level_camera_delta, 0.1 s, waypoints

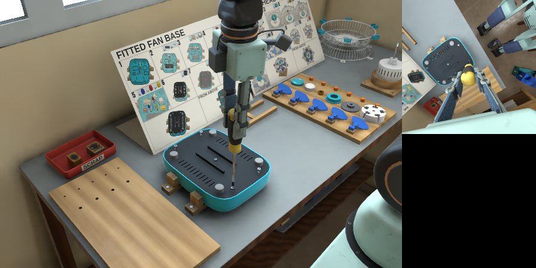R 62 442 637, 0 100 1, 39 1 -92, 31. Base. Camera 1469, -1 59 81, 100 1 0

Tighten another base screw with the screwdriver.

R501500498500394499491 B500500500
